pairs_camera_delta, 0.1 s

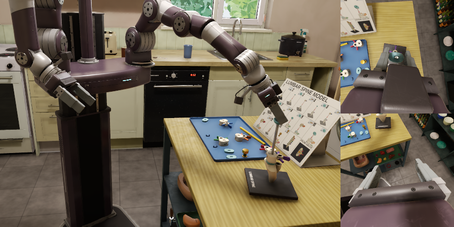R -271 -30 936, 74 66 11, -6 24 -97, 94. L 372 11 992, 58 78 23, -13 37 -92, 43. Base. Camera 627, 4 -93 -36

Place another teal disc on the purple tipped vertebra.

R: position x=+0 y=+0 z=+0 | L: position x=-1 y=+22 z=+9 grip=-10 | base forward=+0 left=+0 turn_left=+0.0
